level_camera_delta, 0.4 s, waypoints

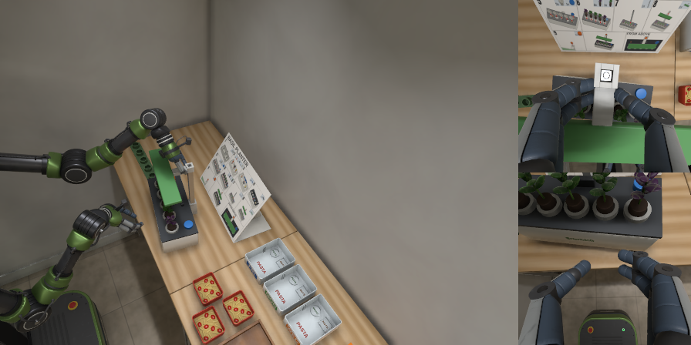R -376 1080 747, 53 76 37, 56 1 -83, 37, tips 0 -28 146, 12 26 147, -12 26 147. L -204 922 905, 31 94 16, 40 2 -92, 22, tips 0 20 145, 12 -19 145, -12 -19 145. Base. Camera 1221, 8 71 70, 99 -11 0

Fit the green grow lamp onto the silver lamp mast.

R501500500500500500499t500499500i500500500m500500500 L500505500500500501485t500487495i500511497m500511496 B500500500
